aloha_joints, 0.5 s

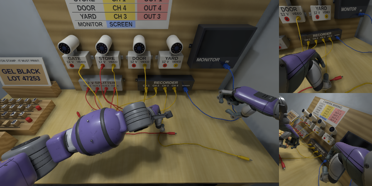R joints 3 62 27 125 80 -42 -13, 462 -309 183, 38 20 -90, 79 43 43, 12, tips 17 28 107, 17 67 108, 6 43 74, -10 40 66. L joints 72 20 -68 112 23 -74 87, 464 -101 72, -8 -48 -87, -100 0 9, 13, tips 17 -27 106, 17 -66 108, 7 -43 74, -10 -40 66. Torso joints 408. Base. Head 0 43. Camera 177 0 515, 74 0 -68, 0 -100 0
[1.260, 0.356, -1.185, 1.951, 0.409, -1.297, 1.527, 0.13, 0.017, -0.027, 0.106, 0.017, -0.066, 0.108, 0.007, -0.043, 0.074, -0.010, -0.040, 0.066, 0.050, 1.077, 0.477, 2.174, 1.401, -0.729, -0.229, 0.13, 0.017, 0.028, 0.107, 0.017, 0.067, 0.108, 0.006, 0.043, 0.074, -0.010, 0.040, 0.066, 0.408, 0.000, 0.000, 0.000, -0.001, 0.742]

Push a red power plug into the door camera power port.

[1.232, 0.314, -1.265, 1.898, 0.272, -1.234, 1.523, 0.14, 0.017, -0.027, 0.106, 0.017, -0.066, 0.108, 0.007, -0.044, 0.074, -0.010, -0.040, 0.066, 0.050, 1.076, 0.478, 2.174, 1.402, -0.729, -0.231, 0.13, 0.017, 0.027, 0.107, 0.017, 0.067, 0.108, 0.006, 0.043, 0.074, -0.010, 0.040, 0.066, 0.408, 0.000, 0.000, 0.000, -0.001, 0.742]
